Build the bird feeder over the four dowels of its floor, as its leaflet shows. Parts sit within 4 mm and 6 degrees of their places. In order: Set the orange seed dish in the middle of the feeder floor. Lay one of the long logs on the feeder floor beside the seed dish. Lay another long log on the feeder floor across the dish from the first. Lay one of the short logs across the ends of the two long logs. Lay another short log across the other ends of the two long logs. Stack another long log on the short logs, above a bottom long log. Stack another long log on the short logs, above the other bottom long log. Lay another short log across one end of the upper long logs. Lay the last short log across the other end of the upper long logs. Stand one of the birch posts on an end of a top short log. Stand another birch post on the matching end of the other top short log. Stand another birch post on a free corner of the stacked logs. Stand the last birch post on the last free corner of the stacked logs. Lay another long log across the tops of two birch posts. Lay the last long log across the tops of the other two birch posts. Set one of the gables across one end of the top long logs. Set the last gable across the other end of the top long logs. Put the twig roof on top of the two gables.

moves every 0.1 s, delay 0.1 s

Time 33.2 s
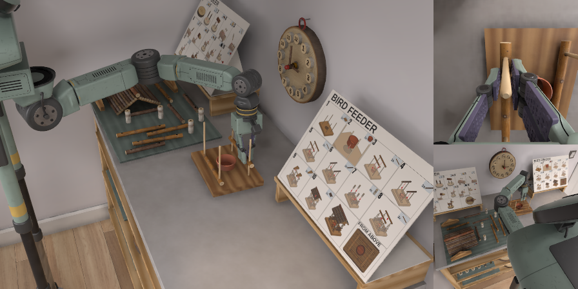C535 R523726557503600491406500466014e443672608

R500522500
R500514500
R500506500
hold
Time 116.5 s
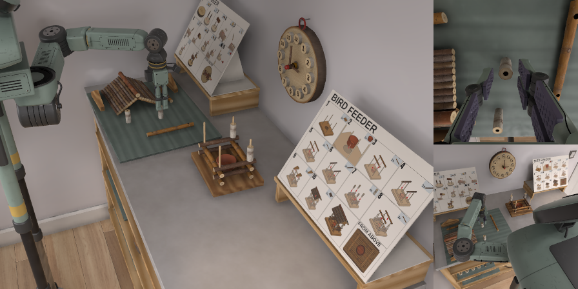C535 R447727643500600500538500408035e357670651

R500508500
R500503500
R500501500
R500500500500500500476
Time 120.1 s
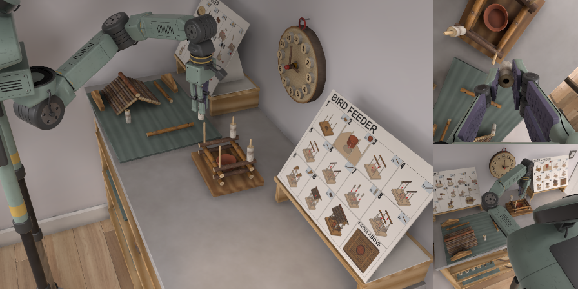C535 R489686566499600501440500420018e421649624

R526508453500518500500
R523508459500516499500
R519507466500513499500
R513506477499509499500
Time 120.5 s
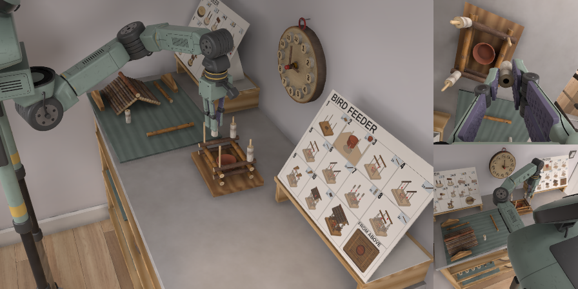C535 R499689548499600501423500437018e435650609

R507504487499505499500
R503502495
R501501498500501500500
hold
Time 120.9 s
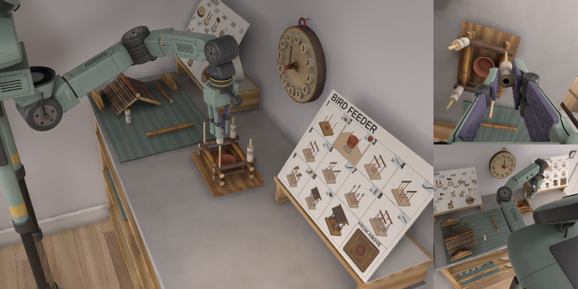C535 R502690543500600500419500442018e439652604

R500500500
R500500500
R500504500
R500508500500500499500
R500511501
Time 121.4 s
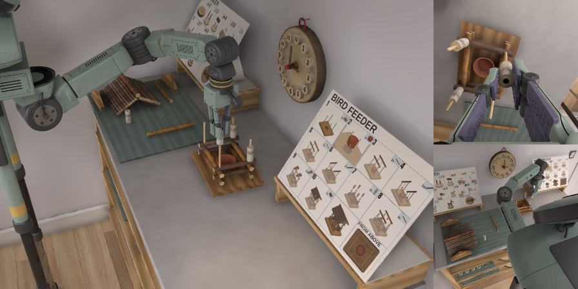C535 R502691543500600500418500442018e440652604

R500511501
R500514500
R500518500
R500526500
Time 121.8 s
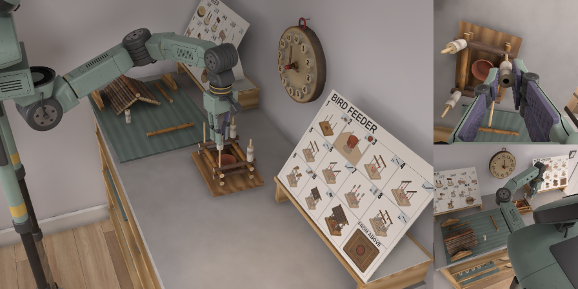C535 R502697543501600500418501442018e440654605

R500532500
R500533500
R500528500
R500519500
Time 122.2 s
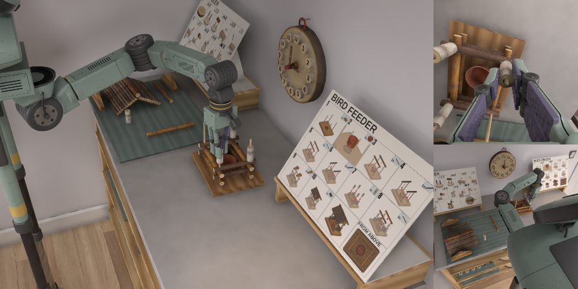C535 R502709543500600500418501442018e440660607

R500511500
hold
hold
R500503500500500501510
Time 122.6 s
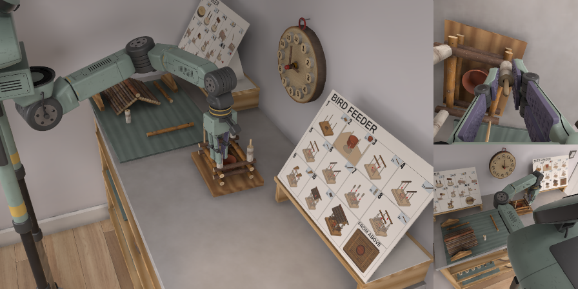C535 R502713543501600500418501442018e441662608

hold
hold
hold
hold
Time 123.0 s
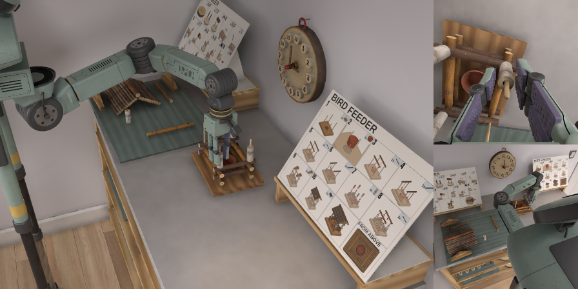C535 R502714543500600500418500442028e441663608

R500493500
R500485500
R500470500
R500456500
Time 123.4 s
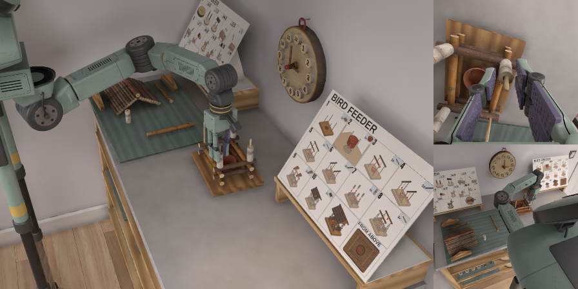C535 R502709543500600500418500442028e440661608

R498446502
R496444504
R487460515500501500500
R474481529501502500507
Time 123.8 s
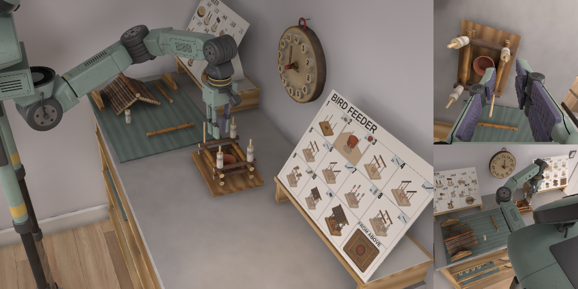C535 R501688544500600500418500443028e439652605

R466501540501502500500e472504542
R463510541500503500500
R462516542500503501500
R462517541500503501500
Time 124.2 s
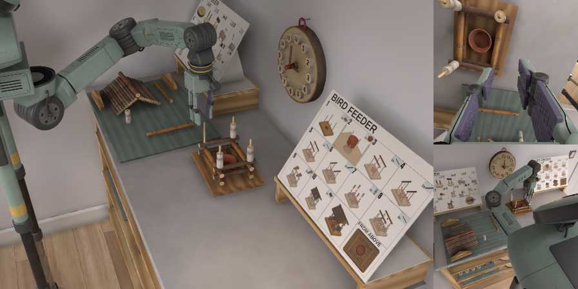C535 R487688559502600500416501446035e427651620

R462519542500503501500
R462519542500503501500e455513536
R463519541500502501500e450503530
R463519541500503501500e448504527
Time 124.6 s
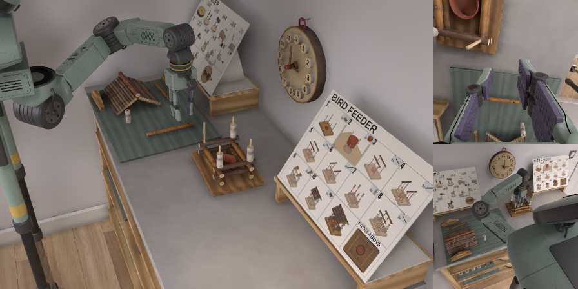C535 R471695576501600500414501449035e410657636

R463519542500503501500e448513526
R463520541500503501500e444508521
R464520540500503501500e442503515
R462519541500503501500
